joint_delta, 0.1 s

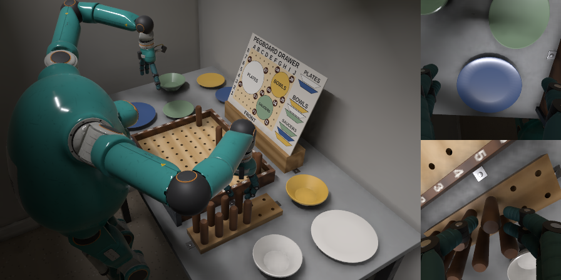R joints 61 96 -55 118 -84 81 -110, 366 -380 106, -1 0 -100, 86 -50 -1, 31, tips 0 -25 145, 12 24 146, -12 24 146. L joints 95 92 -79 121 -76 83 -40, 374 316 166, 0 0 -100, 0 -100 0, 126, tips 0 75 145, 12 -74 147, -12 -74 147. Torso joints 480. Base. Camera -107 -1063 974, 38 69 -62, 87 -49 -2

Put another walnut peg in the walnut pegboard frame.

R500499500500499500501496t500504500i500496500m500496500
